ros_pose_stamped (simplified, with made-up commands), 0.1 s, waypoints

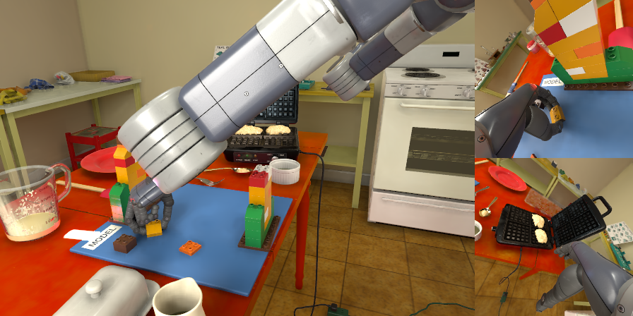R 398 -502 239, 0 0 -100, 100 -1 0, 96, tips 15 -12 123, 21 106 124, 4 106 125, -13 107 122, -28 104 102. L 536 207 24, 0 0 -100, -56 -83 0, 26, tips 15 -26 124, 24 -66 125, 6 -68 125, -10 -40 65, -21 -39 58. Base. Camera -2 584 414, 58 -73 -35, -79 -62 -2
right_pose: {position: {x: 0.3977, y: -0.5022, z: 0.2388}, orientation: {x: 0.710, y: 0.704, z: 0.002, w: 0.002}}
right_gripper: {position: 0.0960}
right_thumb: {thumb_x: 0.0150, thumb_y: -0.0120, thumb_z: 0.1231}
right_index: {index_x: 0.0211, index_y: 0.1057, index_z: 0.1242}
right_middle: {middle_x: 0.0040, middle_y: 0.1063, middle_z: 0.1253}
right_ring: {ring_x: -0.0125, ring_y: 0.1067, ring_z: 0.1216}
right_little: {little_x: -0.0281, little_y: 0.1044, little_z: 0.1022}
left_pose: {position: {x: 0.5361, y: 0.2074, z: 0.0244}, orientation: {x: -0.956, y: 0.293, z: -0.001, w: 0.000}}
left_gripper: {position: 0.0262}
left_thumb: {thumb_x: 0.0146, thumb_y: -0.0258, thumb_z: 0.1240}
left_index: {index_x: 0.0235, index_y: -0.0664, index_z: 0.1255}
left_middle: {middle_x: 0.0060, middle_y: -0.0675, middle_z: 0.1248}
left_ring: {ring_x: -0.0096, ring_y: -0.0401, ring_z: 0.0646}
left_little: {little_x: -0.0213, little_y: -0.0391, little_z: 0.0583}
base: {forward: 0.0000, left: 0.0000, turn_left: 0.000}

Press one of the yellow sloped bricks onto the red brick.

right_pose: {position: {x: 0.3980, y: -0.5021, z: 0.2387}, orientation: {x: 0.707, y: 0.707, z: -0.001, w: 0.000}}
right_thumb: {thumb_x: 0.0149, thumb_y: -0.0120, thumb_z: 0.1231}
left_pose: {position: {x: 0.5350, y: 0.2068, z: 0.0434}, orientation: {x: -0.955, y: 0.296, z: 0.000, w: 0.001}}
left_gripper: {position: 0.0103}
left_thumb: {thumb_x: 0.0199, thumb_y: -0.0672, thumb_z: 0.1043}
left_index: {index_x: 0.0206, index_y: -0.0437, index_z: 0.1167}
left_middle: {middle_x: 0.0050, middle_y: -0.0463, middle_z: 0.1156}
left_ring: {ring_x: -0.0096, ring_y: -0.0401, ring_z: 0.0604}
left_little: {little_x: -0.0201, little_y: -0.0401, little_z: 0.0543}
base: {forward: -0.0003, left: -0.0002, turn_left: 0.000}
